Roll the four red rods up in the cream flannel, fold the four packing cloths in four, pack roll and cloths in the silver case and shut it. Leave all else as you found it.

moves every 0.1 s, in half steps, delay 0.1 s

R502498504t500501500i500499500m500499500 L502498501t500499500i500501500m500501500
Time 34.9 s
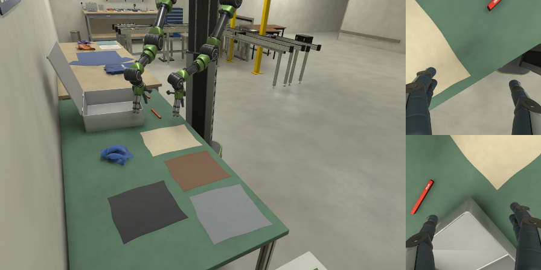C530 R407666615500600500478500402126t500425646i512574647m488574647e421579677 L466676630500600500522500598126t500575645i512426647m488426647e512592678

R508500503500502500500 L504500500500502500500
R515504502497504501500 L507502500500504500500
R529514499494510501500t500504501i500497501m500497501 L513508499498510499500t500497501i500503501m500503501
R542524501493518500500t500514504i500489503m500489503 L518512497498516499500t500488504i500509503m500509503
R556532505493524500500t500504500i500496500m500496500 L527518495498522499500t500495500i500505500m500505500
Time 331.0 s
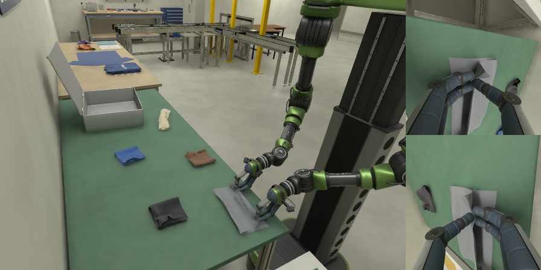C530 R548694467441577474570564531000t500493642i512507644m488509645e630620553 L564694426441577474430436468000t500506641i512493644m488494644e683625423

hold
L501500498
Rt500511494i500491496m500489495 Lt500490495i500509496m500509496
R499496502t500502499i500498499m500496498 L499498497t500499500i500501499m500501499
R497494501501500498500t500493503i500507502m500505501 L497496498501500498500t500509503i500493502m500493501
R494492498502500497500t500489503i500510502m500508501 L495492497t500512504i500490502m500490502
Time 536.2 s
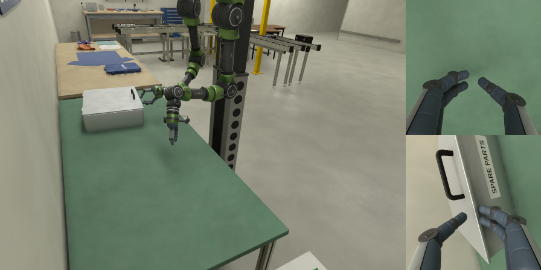C530 R404666645413549497549587502022t500480645i512519647m488519647e491614716 L468668520500600500497500400016t500517646i512484647m488484647e536621591

R514490504t500496500i500504500m500504500 Lt500504500i500496500m500496500
R524482510499500497500m500504500 Lt500505500i500495500m500495500
R532476513499500494500m500504500 Li500497500
R535472515500502493500t500496500i500504500m500505500 Lt500505500i500495500m500495500
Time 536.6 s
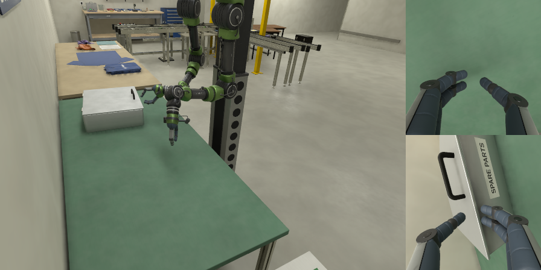C530 R407664646414550497550586502029t500476645i512523647m488522647e490612720 L468668520500600500497500400025t500522646i512480647m488480647e536621591

R535470515500502493500t500496500
R531470515500502493500t500494500i500505500m500505500 Lt500505500i500494500m500495500
R528470513501500491500t500497500m500503500 Li500497500
R523468512501500491500t500494500i500506500m500506500 Lt500505500i500495500m500495500
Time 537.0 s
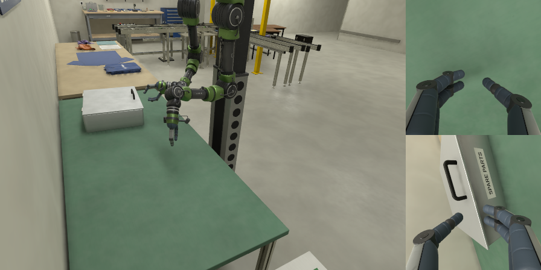C530 R413659648416554498554584501039t500471645i512527647m488528647e487609726 L468668520500600500497500400035t500527646i512475647m488475647e536621591

R523466512500500488500t500497500i500504500m500503500 Lt500503500
R523464512500502488500t500493500i500507500m500507500 Lt500505500i500494500m500494500
R523462512500500486500t500497500i500504500m500503500 Lt500503500i500497500m500497500
R521462511500500486500t500492500i500508500m500508500 Lt500506500i500494500m500494500
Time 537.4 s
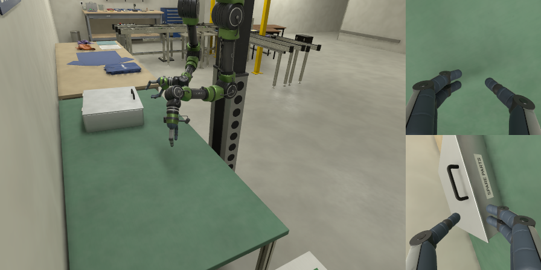C530 R416654650420560498560580501050t500465645i512533647m488533647e485607732 L468668520500600500497500400045t500531646i512470647m488469647e536621591

R520460513501500484500t500497500i500503500m500503500 Lt500503500i500497500m500497500
R520460510501502484500t500492500i500508500m500509500 Lt500506500i500494500m500494500
R519462512501502484500t500497500i500503500m500504500 Lt500503500i500497500m500497500
R518464509501502484500t500492500i500509500m500509500 Lt500506500i500494500m500494500
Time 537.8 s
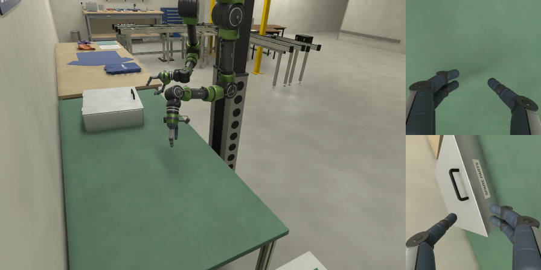C530 R420647652426567499567574501063t500459646i512540647m488540647e484604736 L468668520500600500497500400055t500537646i512465647m488465647e536621591

R518464509500500486500t500497500i500504500m500503500 Lt500503500i500496500m500497500
R516466508501500487500t500492500i500508500m500507500 Lt500506500i500493500m500493500
R514470509500500488500t500496500i500504500m500504500 Lt500503500i500496500m500496500
R512474507500502488500t500494500i500506500m500506500 Lt500506500i500494500m500493500
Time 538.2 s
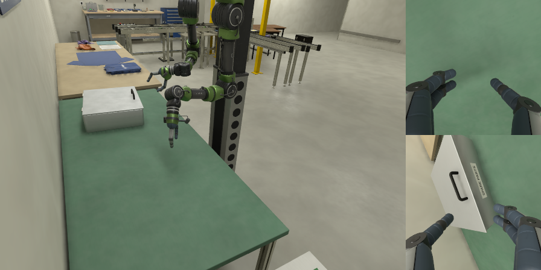C530 R422642653432573499573568501076t500453646i512546647m488546647e484602739 L468668520500600500497500400066t500542646i512459647m488459647e536621591

R510480506t500496500 Lm500496500
R507484504500500493500 Lt500507500i500494500m500494500
R505490503
R503494502499500497500m500501500
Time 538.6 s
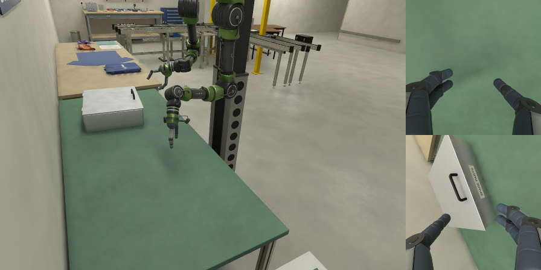C530 R423639654436576499576564501083t500449646i512550647m488549647e485601740 L468668520500600500497500400077t500548646i512454647m488454647e536621591

hold
hold
R501498498
hold
